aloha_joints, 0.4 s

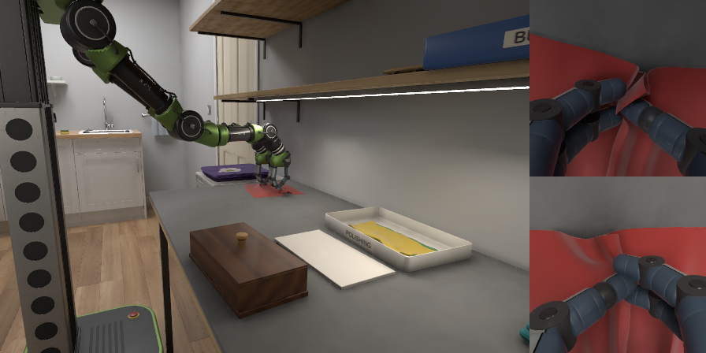R joints -13 40 50 -12 -52 -161, 748 -90 832, -1 0 -100, -100 4 1, 0, tips 0 5 142, 12 5 146, -12 10 144. L joints -12 43 41 -9 -46 -166, 759 86 816, -1 0 -100, 100 -4 -1, 0, tips 0 10 144, 12 -3 146, -12 -2 146. Torso joints 617. Base. Camera 109 -1274 1147, 42 88 -20, 90 -43 1
[-0.214, 0.754, 0.723, -0.154, -0.802, -2.895, 0.00, 0.000, 0.010, 0.144, 0.012, -0.003, 0.146, -0.012, -0.002, 0.146, -0.221, 0.692, 0.881, -0.210, -0.905, -2.811, 0.00, 0.000, 0.005, 0.142, 0.012, 0.005, 0.146, -0.012, 0.010, 0.144, 0.617, 0.000, 0.000, 0.000]

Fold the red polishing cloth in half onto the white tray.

[-0.213, 0.756, 0.714, -0.156, -0.797, -2.894, 0.00, 0.000, -0.012, 0.132, 0.012, 0.014, 0.136, -0.012, 0.015, 0.136, -0.222, 0.683, 0.905, -0.208, -0.922, -2.814, 0.21, 0.000, -0.024, 0.146, 0.012, 0.023, 0.146, -0.012, 0.023, 0.146, 0.617, 0.000, 0.000, 0.000]
